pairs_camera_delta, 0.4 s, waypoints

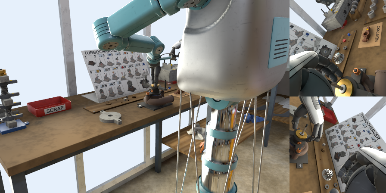R 191 -197 1322, 0 95 30, -100 -1 3, 17, tips 17 24 106, 17 67 107, 6 43 74. L 54 -68 1196, 0 96 30, 5 30 -95, 50, tips 15 -14 124, 24 -79 125, 7 -79 125. Base. Camera 406, 0 -95 -30

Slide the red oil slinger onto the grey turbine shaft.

R: position x=-33 y=+44 z=+71 rotation rx=+0.3 ry=+19.1 rz=+6.0 grip=-1 thumb thumb_x=+0 thumb_y=+2 thumb_z=+0 index index_x=+0 index_y=+2 index_z=+0 middle middle_x=+0 middle_y=+0 middle_z=+1 | L: position x=-6 y=-56 z=-22 grip=+1 thumb thumb_x=+0 thumb_y=+1 thumb_z=+0 index index_x=+0 index_y=+0 index_z=+0 middle middle_x=+0 middle_y=+0 middle_z=+0 | base forward=+0 left=+0 turn_left=+0.0
